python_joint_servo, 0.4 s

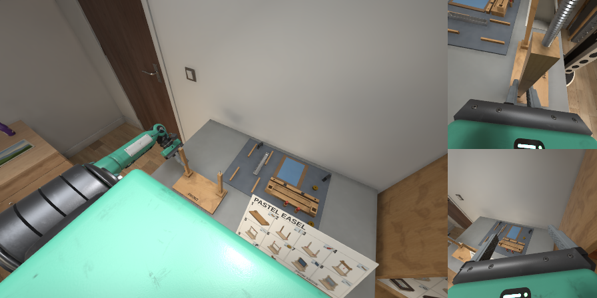R joints 4 49 38 144 -102 84 9, 439 -359 608, 82 38 -43, 43 -90 2, 110. L joints -2 50 -1 76 -84 89 -105, 434 491 148, 0 -71 -71, -100 0 0, 18. Torso joints 838. Base. Head 32 50. Camera 118 42 864, 54 34 -77, 53 -85 0
right.servo_j([0.076, 0.862, 0.666, 2.511, -1.781, 1.458, 0.152])
right.gripper.move(0.110)
left.servo_j([-0.037, 0.881, -0.016, 1.331, -1.470, 1.553, -1.839])
left.gripper.move(0.018)
torso.move(0.838)
base.move(0.000, 0.000, 0.000)
head.move(0.562, 0.872)

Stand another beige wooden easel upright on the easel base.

right.servo_j([0.079, 0.866, 0.658, 2.510, -1.785, 1.455, 0.155])
left.servo_j([-0.023, 0.870, -0.031, 1.300, -1.479, 1.549, -1.860])
left.gripper.move(0.000)
